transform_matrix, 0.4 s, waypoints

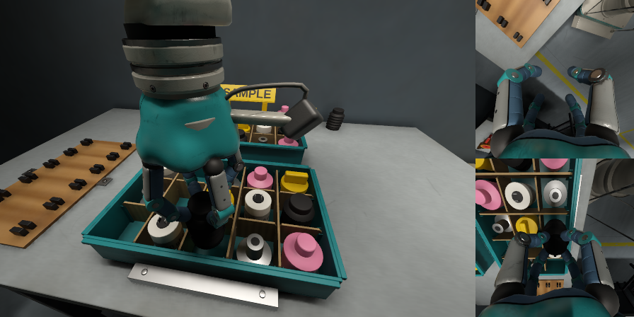R 293 -49 123, -1 0 -100, -22 98 0, 28, tips 0 -19 123, 21 0 123, 0 23 123, -20 0 123. L 391 365 198, 1 0 -100, -50 -87 0, 56, tips 0 35 123, 35 0 123, 0 -34 123, -35 0 123. Base. Head -23 37. Camera 156 -34 283, 74 -31 -60, -39 -92 0
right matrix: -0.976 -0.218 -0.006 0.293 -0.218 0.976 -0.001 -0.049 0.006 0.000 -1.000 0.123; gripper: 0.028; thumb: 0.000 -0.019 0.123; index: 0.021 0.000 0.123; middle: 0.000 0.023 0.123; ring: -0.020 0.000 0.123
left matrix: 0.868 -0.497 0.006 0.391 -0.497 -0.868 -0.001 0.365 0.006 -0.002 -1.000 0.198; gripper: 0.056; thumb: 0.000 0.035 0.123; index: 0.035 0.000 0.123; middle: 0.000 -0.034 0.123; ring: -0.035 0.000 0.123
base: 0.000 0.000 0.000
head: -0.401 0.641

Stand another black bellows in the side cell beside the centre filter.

right matrix: -0.976 -0.219 -0.006 0.293 -0.219 0.976 0.000 -0.051 0.006 0.001 -1.000 0.075; gripper: 0.013; thumb: 0.000 -0.005 0.117; index: 0.001 0.001 0.113; middle: 0.000 0.002 0.113; ring: -0.001 0.001 0.114
left matrix: 0.868 -0.497 0.006 0.391 -0.497 -0.868 -0.001 0.365 0.006 -0.003 -1.000 0.198; index: 0.034 0.000 0.123
